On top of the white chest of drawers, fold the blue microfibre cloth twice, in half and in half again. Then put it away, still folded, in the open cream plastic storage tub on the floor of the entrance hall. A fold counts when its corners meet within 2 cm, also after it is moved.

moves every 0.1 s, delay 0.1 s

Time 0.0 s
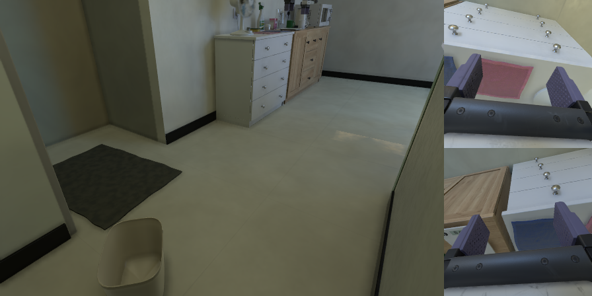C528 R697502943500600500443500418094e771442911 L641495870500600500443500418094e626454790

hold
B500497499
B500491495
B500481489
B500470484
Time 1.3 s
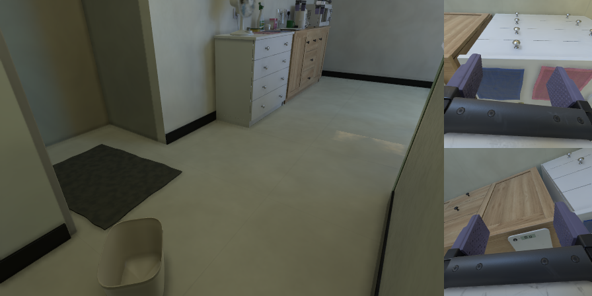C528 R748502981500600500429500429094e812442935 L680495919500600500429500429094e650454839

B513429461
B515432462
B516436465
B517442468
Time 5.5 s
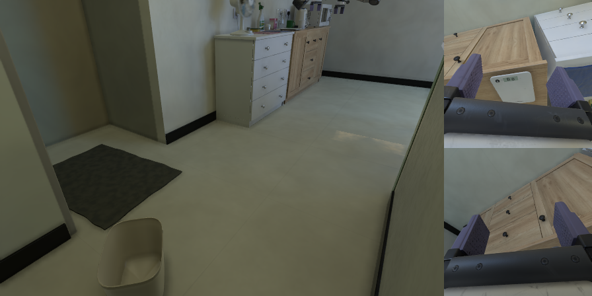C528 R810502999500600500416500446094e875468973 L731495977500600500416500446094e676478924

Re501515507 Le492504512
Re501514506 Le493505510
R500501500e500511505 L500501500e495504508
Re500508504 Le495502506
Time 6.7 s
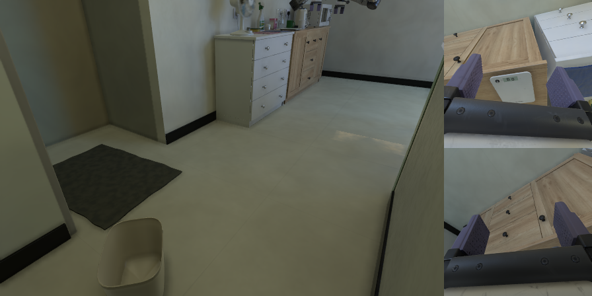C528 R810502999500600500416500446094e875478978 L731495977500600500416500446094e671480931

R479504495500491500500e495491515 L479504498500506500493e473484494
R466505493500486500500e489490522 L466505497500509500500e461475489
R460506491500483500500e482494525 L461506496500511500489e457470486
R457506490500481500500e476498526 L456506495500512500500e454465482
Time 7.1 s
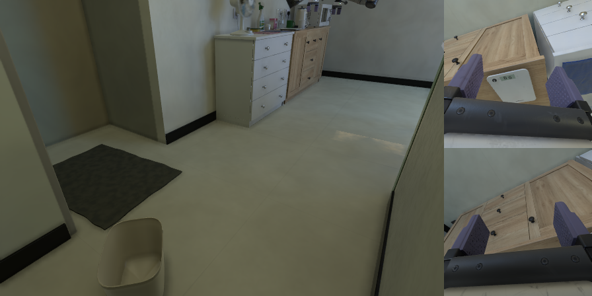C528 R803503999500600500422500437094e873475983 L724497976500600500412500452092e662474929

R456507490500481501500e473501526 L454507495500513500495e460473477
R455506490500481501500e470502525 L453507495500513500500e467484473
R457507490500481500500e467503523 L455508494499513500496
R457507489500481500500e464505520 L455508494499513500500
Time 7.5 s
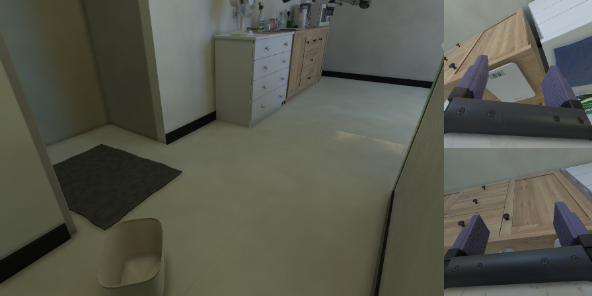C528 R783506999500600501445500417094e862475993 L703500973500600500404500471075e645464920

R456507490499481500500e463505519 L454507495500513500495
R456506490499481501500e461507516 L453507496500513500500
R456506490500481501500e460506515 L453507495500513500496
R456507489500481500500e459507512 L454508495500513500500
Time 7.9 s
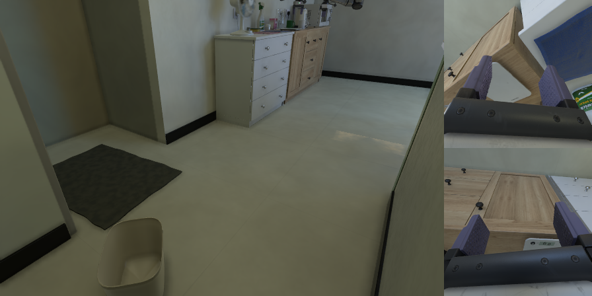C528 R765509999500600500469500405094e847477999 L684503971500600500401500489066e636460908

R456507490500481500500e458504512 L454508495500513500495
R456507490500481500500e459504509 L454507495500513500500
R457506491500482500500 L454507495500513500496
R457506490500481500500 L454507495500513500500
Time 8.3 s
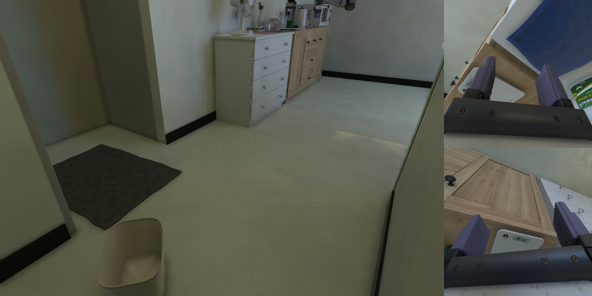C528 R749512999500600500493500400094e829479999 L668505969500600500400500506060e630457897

R456507490500481501500 L454508495500513500495
R456507489500481501500 L454507496501514500500
R456506490500481500500 L454507496501514501496
R456506490500481500500 L454507495500513501500
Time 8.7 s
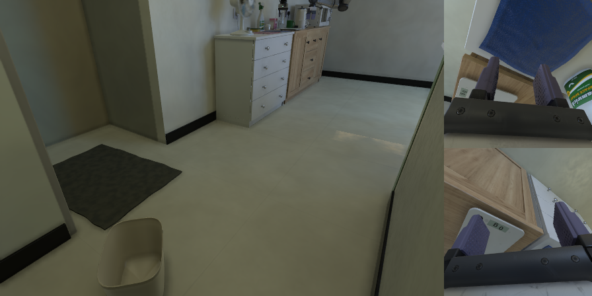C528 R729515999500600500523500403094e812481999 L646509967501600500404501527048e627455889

R456506490500481501500 L454507495500513500495
R457507490500481501500 L454507495500513500500
R457506490500482500500 L455507495500513500496
R457507490500482500500 L454507495500513501500
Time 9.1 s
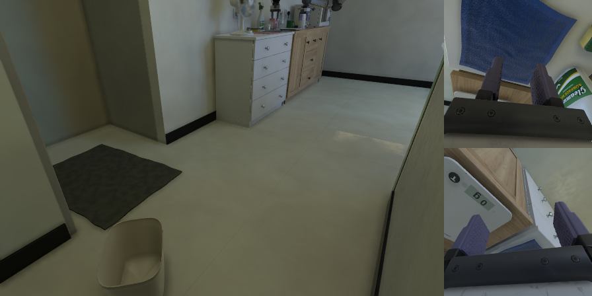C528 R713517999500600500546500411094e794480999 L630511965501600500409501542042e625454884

R456506490500481501500 L455508496501513501497e498495500
R457506490500481501500 L459514498500511500500
R458505490500482500500 L466520501500508500500
R465505492501485500500 L478524504500505500500
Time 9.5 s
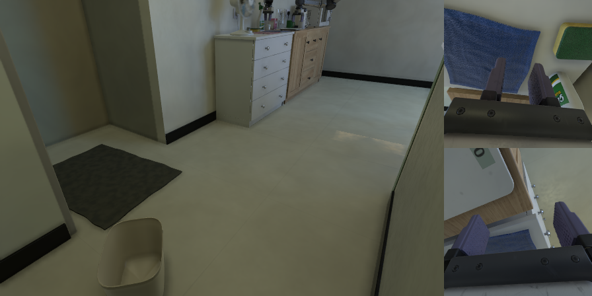C528 R693520994500600499570500428094e777477999 L610516963500600500419501558035e625452884

R473504494501488500500 L488522505
R486503497 L496515504
R495501499500498501500
hold
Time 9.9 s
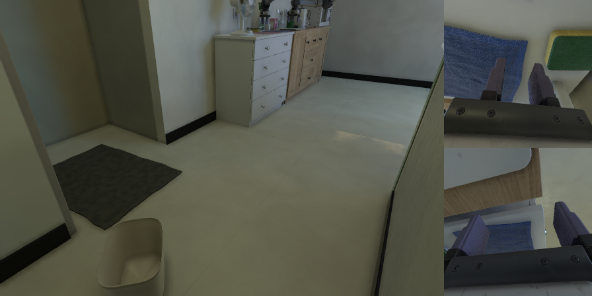C528 R683521992500600500579500439094e765474996 L605524965500600500421500561035e627456889

hold
L507506508
L514513518
L521519527
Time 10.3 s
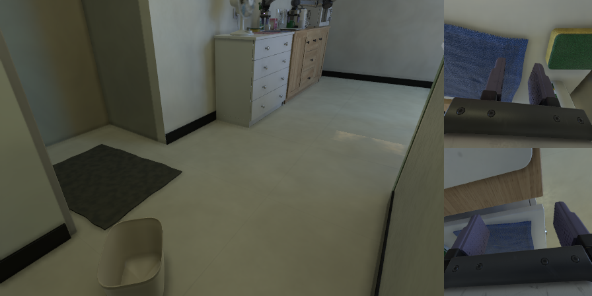C528 R683521992499600500579500439094e765474996 L606525966500600500421500561035e627457890

L524522531
L525523532
L524523530500499501500
L517521521
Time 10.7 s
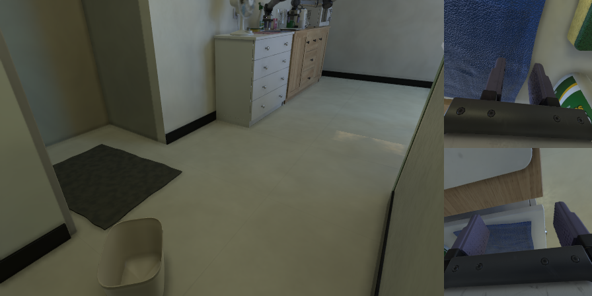C528 R683521992500600500579500439094e765475996 L616534979500600500421500561035e634462902

L509519511
L502514502
L500508500
L499503500
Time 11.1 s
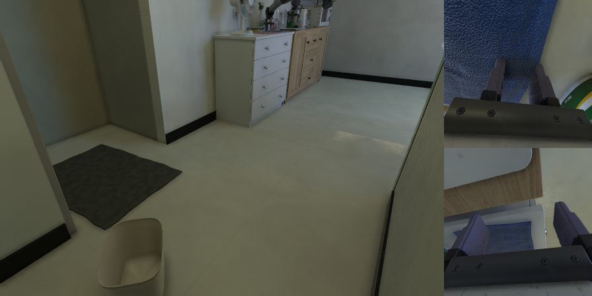C528 R684521992500600500579500439094e765475996 L619541983500600500420500560035e640466909

L500503500
hold
hold
L502503498501500500493
L504502496
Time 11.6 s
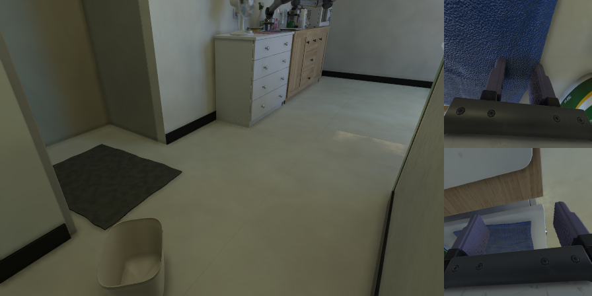C528 R683521992499600500579500439094e765475996 L619541983500600500420500560035e640467910

L506502495500501499490
L506503495500501499490
L505503496500500500490
L504503496
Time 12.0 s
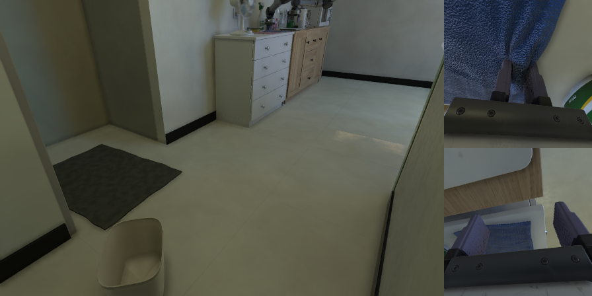C528 R683521992499600500579500439094e765475996 L621541982500600501421500561020e639467907

L505503495499500500492
L505503495
L504503496
hold
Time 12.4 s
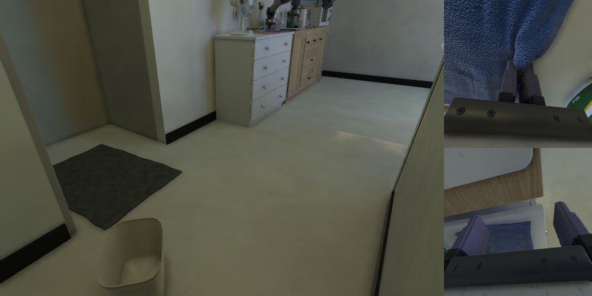C528 R683521992499600500579501439094e765475996 L622541981500600500420500561009e638467906

hold
hold
hold
L501504498
hold
hold
L502503498
hold
hold
hold
hold
hold
L501504498
hold
L501503498
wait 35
L502490497501500501500
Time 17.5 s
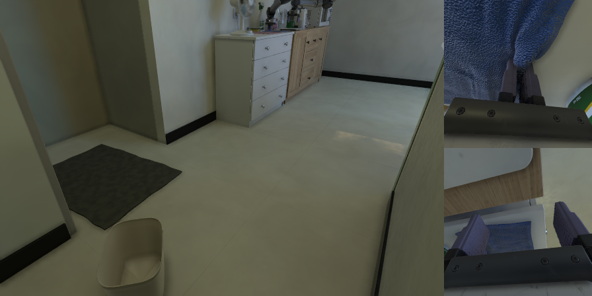C528 R683521992499600500579501439094e765475996 L622541981500600500420500561009e638467906

L505479494502499502500
L510471490503499503500
L516469486503500504500
L523471483503500505500
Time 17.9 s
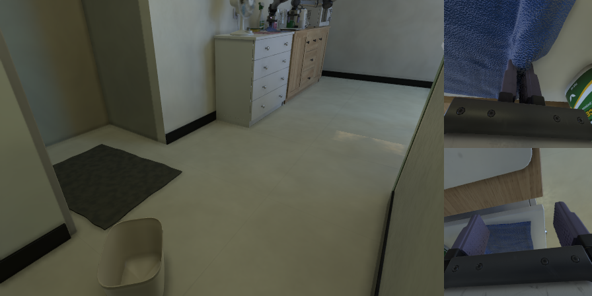C528 R683521992499600500579500439094e765475996 L625532978496600503420495560009e634464900

L528477479503500505500
L531486477503500504500
L532494475503500504500
L533503475503500504500e496501481
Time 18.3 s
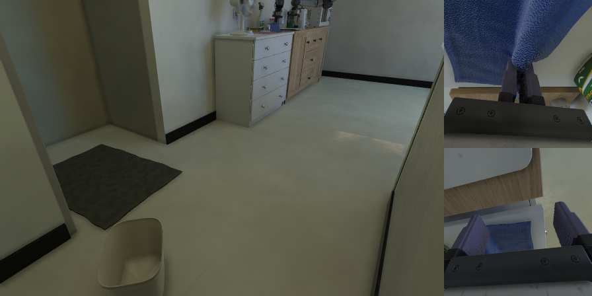C528 R683521992499600500579500439094e765474996 L637524970489599508421487559009e629461889

L532511476503500504500
L528519480503500504500
L523526483503500504500
L515527489503500504500
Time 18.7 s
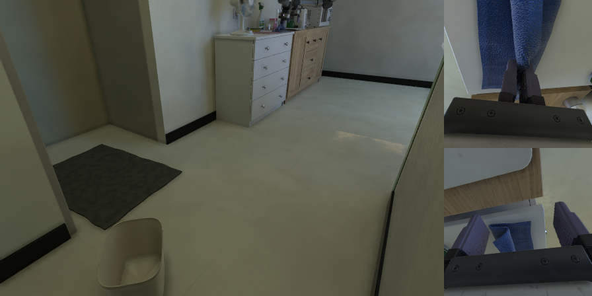C528 R683521992500600500579500439094e765474996 L649529961483598513422479558009e628463882

L508524495502501503516
L503514499
L500505500501500501500
hold
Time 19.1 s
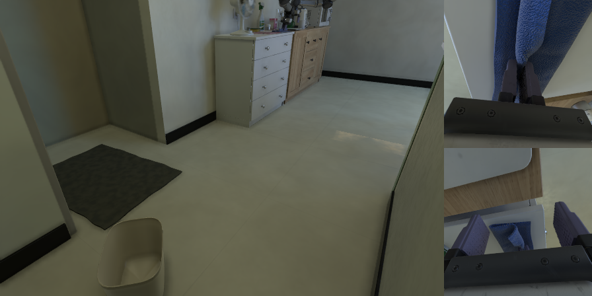C528 R684521992500600500579500439094e765474996 L652537959480597515423475558009e630468881

hold
hold
L501500499499500499515
L507496495499500498500
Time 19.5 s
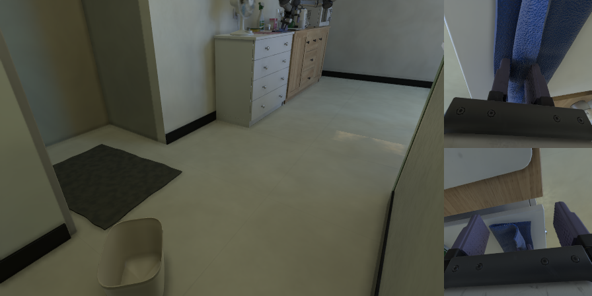C528 R683521992500600500579500439094e765474996 L652537959479597516423474558029e630468880

L512490491497500497510
L514482490494500492500
L511477492491499488500
L505477493491496488500
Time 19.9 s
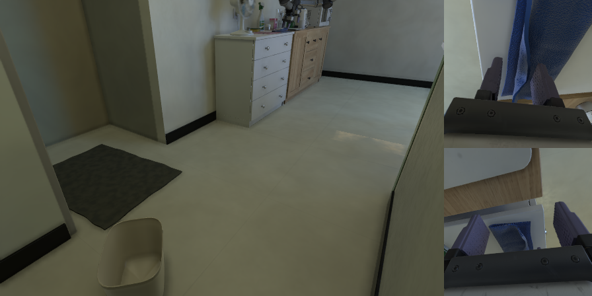C528 R684521992500600500579500439094e765474996 L657532955487599510421484559043e629467879

L500481494493491490500
L497489494496486493500
L495494494498482497500
L494498493499480499500e497497492
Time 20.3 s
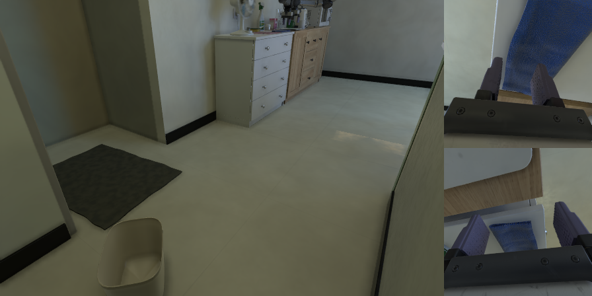C528 R683521992499600500579500439094e765474996 L657525953498600501414498550043e628463878

L493498493500480499500
L492499493500481499500
L493499494500481499500
L494501494500480500500
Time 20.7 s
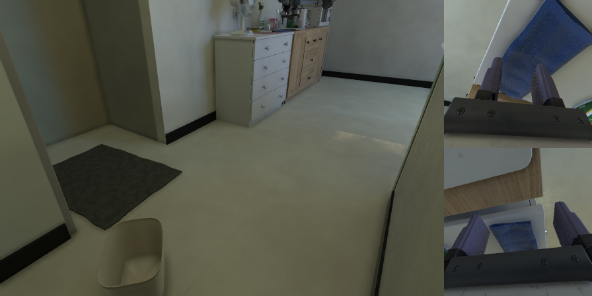C528 R683521992499600500579500439094e765475996 L654524950500600500403500525043e627462875

L494502493500480500500
L494502493500481500500
L494502494500481500500
L493502494500480500500
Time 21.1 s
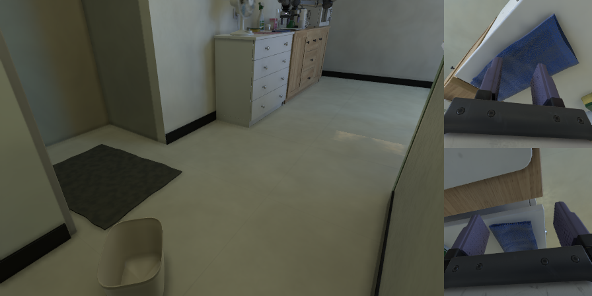C528 R684521992499600500579500439094e765475996 L652525948500600500400500497043e627463871

L493502494500480500500
L493502494500481500500
L494502494499481500500
L494502494500480500500
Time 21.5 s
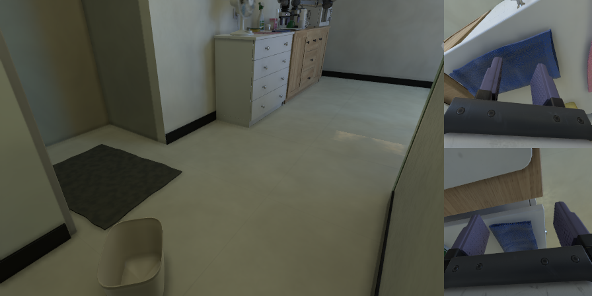C528 R683521992499600500579500439094e765475996 L649526945500600500406500466043e627464868

L494502494500480500500
L493502493500481500500
L493502494500481500500e499497494
L494502494500481500500
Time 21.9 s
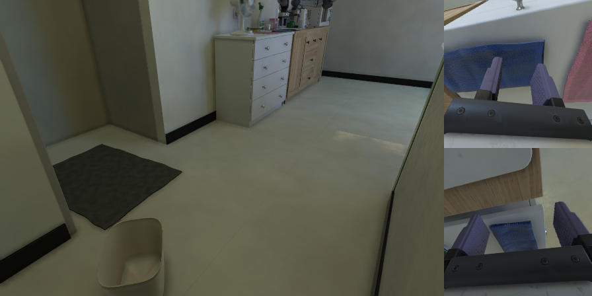C528 R684521992500600500579500439094e765475996 L646527942500600500419500441043e627464865

L494502494500481500500
L495502494500483500500
L495501495500487500500
L497500498500492500500
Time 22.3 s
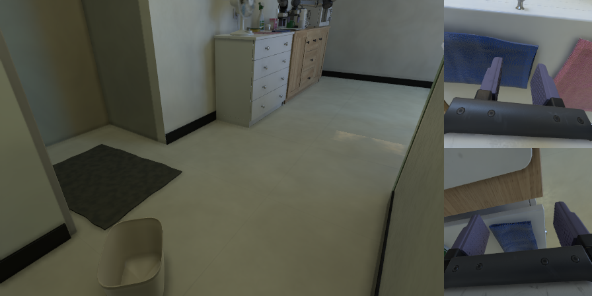C528 R683521992499600500579500439094e765474996 L644527940500600500435500424043e627463862

L499500500
hold
hold
L495507504500501500500
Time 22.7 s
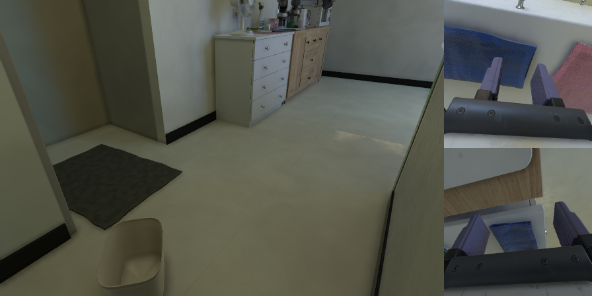C528 R684521992500600500579500439094e765474996 L643527939500600500440500420043e627463861

L489514509
L485520514500501500500
L484522515499502500500
L489521510
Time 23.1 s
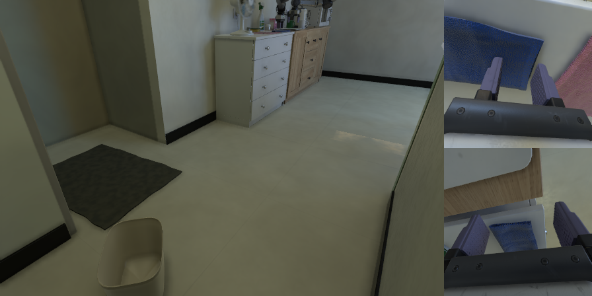C528 R683521992500600500579500439094e765474996 L639533943500600500439500421043e628466864

L494517504
L498512500
L500507500
L500503500
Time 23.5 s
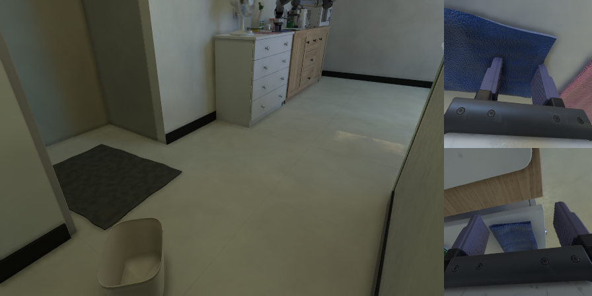C528 R684521992500600500579500439094e765474996 L636540945500600499438500421043e629469868

L500502500
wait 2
L501502501501500500493
L503502503501499501500
L504502505500499501490
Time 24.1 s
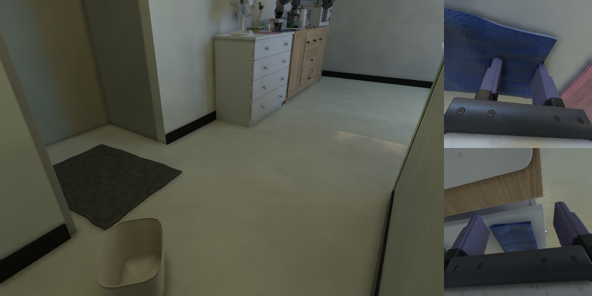C528 R683521992499600500579500439094e765474996 L636540945500600500438500421043e629469868

L505502505500500500490
L504502504500500500490
L504502503
L503503502500500500493
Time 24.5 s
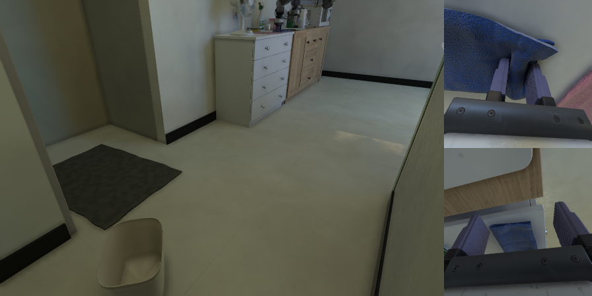C528 R683521992499600500579500439094e765474996 L638540947500600500439500421023e630470869

L504503503
L504503503500500500491
L504502503
L504503502500500500494
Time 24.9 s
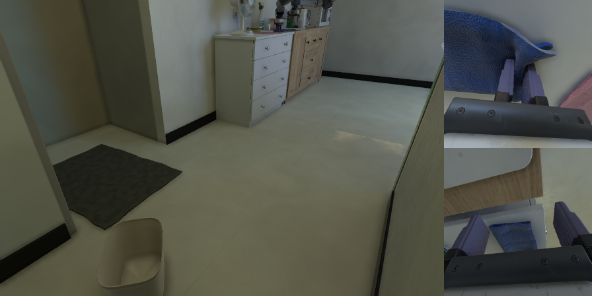C528 R683521992499600500579500439094e765474996 L638540948500600501439500421012e630471870

L503503501500500500494
L502503501500500500495
L502503500500500500495
L502503500500500499495
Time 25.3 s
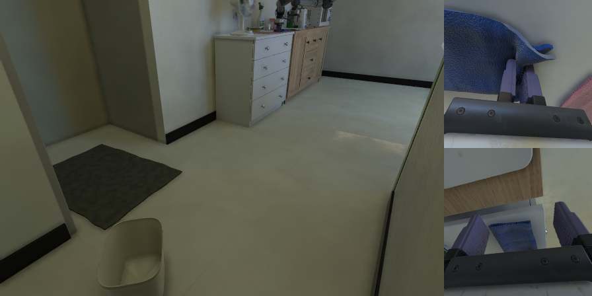C528 R683521992499600500579500439094e765474996 L639540949499600501439500421010e630471871

hold
hold
R514500501500501500500 L503492501498501501500
R529500502500502499500 L506482503496501502500
